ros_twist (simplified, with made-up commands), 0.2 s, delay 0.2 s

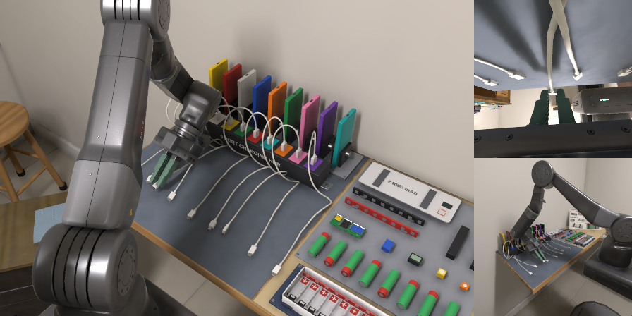R 392 221 39, -81 1 -58, 0 -100 -1, 11. Base. Camera -119 -424 836, 58 46 -67, 60 -80 -2

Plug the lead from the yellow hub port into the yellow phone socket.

twist: {linear: {x: 0.082, y: 0.146, z: 0.188}, angular: {x: 0.71, y: -0.69, z: 0.67}}
gripper: {position: 0.000}
cmd_vel: {linear: {x: 0.000, y: 0.000}, angular: {z: 0.00}}
